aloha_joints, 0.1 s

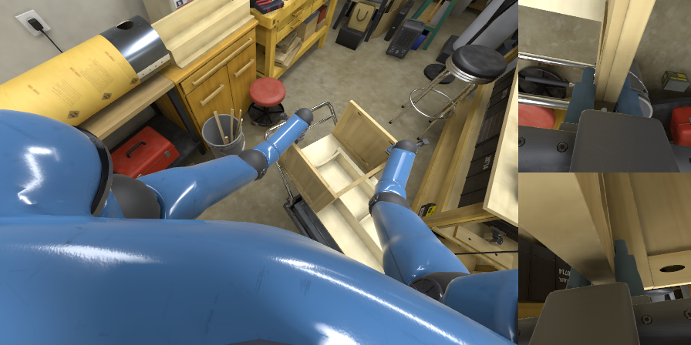R joints 21 36 46 -17 -50 -151, 691 -499 762, 42 -39 -82, 68 73 0, 22. L joints -23 41 44 -9 -81 -109, 637 15 760, 12 13 -99, -73 68 0, 22. Torso joints 632. Base. Camera 88 17 1536, 41 12 -91, 28 -96 0
[-0.408, 0.714, 0.764, -0.165, -1.422, -1.894, 0.24, 0.361, 0.630, 0.805, -0.289, -0.879, -2.629, 0.24, 0.632, 0.000, 0.000, 0.000]

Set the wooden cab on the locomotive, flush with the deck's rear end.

[-0.409, 0.716, 0.757, -0.167, -1.421, -1.893, 0.00, 0.363, 0.633, 0.791, -0.282, -0.876, -2.632, 0.00, 0.632, 0.000, 0.000, 0.000]
